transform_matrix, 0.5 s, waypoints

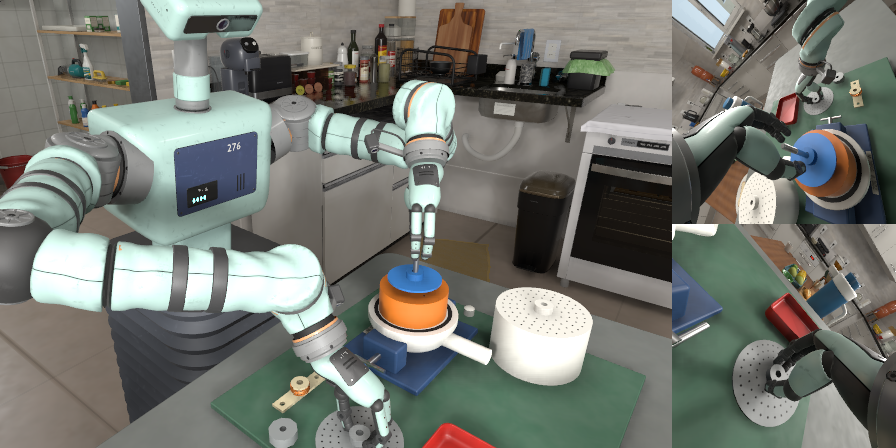R 584 -176 25, 0 0 -100, 100 0 0, 21, tips 13 20 105, 20 54 105, 5 54 105. L 527 25 186, 0 0 -100, -65 76 0, 39, tips 13 -14 105, 20 -65 105, 6 -65 105. Base. Camera 848 -534 491, -59 70 -40, 76 65 0
right matrix: -0.001 1.000 -0.003 0.584 1.000 0.001 0.002 -0.176 0.002 -0.003 -1.000 0.025; gripper: 0.021; thumb: 0.013 0.020 0.105; index: 0.020 0.054 0.105; middle: 0.005 0.054 0.105
left matrix: -0.763 -0.647 0.001 0.527 -0.647 0.763 -0.001 0.025 0.000 -0.001 -1.000 0.186; gripper: 0.039; thumb: 0.013 -0.014 0.105; index: 0.020 -0.065 0.105; middle: 0.006 -0.065 0.105
base: 0.000 0.000 0.000

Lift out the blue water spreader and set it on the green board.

right matrix: -0.010 1.000 0.000 0.584 1.000 0.010 0.002 -0.176 0.002 0.000 -1.000 0.028; gripper: 0.036; thumb: 0.013 0.015 0.105; index: 0.020 0.063 0.106; middle: 0.005 0.064 0.105
left matrix: -0.757 -0.654 -0.004 0.527 -0.654 0.757 0.004 0.025 0.001 0.006 -1.000 0.144; gripper: 0.023; thumb: 0.013 -0.021 0.105; index: 0.020 -0.056 0.105; middle: 0.006 -0.055 0.105
base: 0.000 0.001 -0.001
